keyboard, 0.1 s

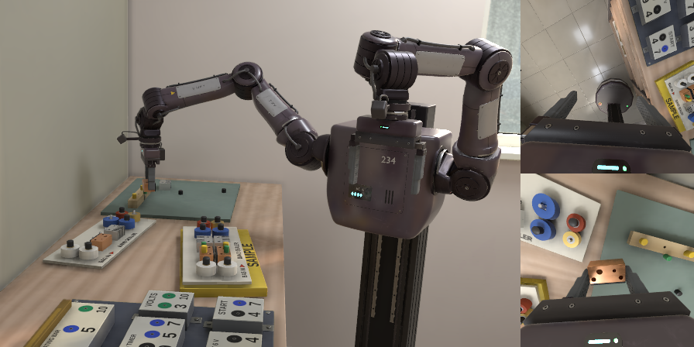R -329 451 1777, 1 100 0, -30 0 95, 60. L 244 242 1050, 0 100 0, -86 0 51, 110. Base. Camera 560, 1 22 98, 100 -5 0

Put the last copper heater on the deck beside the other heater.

R> a9 f1 s22 e2 x10
